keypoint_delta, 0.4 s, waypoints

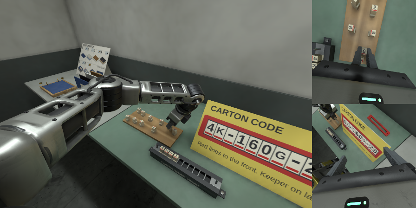R 451 161 129, -23 79 57, 93 0 37, 110. L 66 418 453, -32 91 24, 60 0 80, 15. Base. Head 29 34. Camera 475, 0 56 83, 100 0 0

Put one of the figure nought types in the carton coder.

R500500500500500500500500500 L494454441536499514525500540 B500500500
